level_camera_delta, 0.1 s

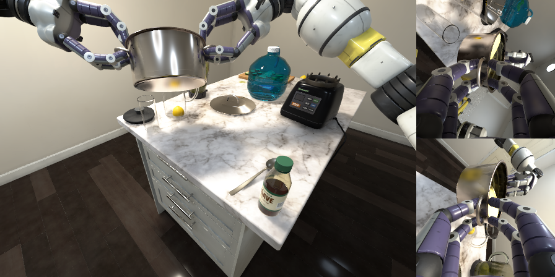R -5 92 660, -85 44 -29, -53 -76 38, 17, tips 28 -23 235, 29 19 234, -29 18 233, -29 -23 235. L -263 93 613, 91 41 3, 34 -78 54, 15, tips 30 18 232, 29 -23 233, -29 -25 233, -29 18 231. Camera 415, 0 58 81, 100 0 0

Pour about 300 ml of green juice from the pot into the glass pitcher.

R499493513496499500485t501523490i500471486m500473488r500533485 L497494512496500501485t500487495i500527487m500530486r500484494
